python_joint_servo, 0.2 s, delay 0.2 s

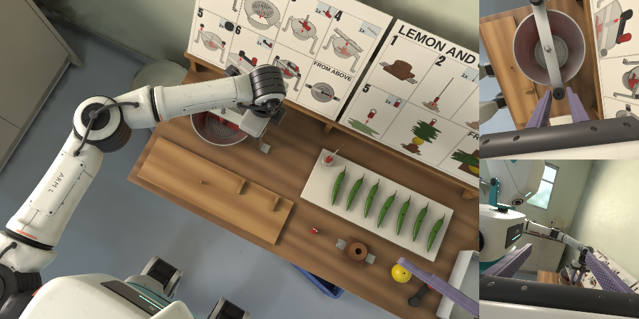R joints 23 55 29 107 -36 91 -43, 330 -268 1265, 9 99 -7, 98 -8 16, 128. L joints 88 8 -89 57 -92 90 139, 574 51 922, 1 0 -100, 100 0 1, 35. Torso joints 364. Base. Camera 283 -59 1915, 19 11 -97, 51 -86 0
right.servo_j([0.396, 0.967, 0.507, 1.875, -0.635, 1.593, -0.747])
right.gripper.move(0.128)
left.servo_j([1.544, 0.138, -1.550, 0.991, -1.607, 1.567, 2.422])
left.gripper.move(0.035)
torso.move(0.364)
base.move(0.000, 0.000, 0.000)

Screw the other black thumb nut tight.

left.servo_j([1.543, 0.138, -1.546, 0.990, -1.606, 1.569, 2.630])
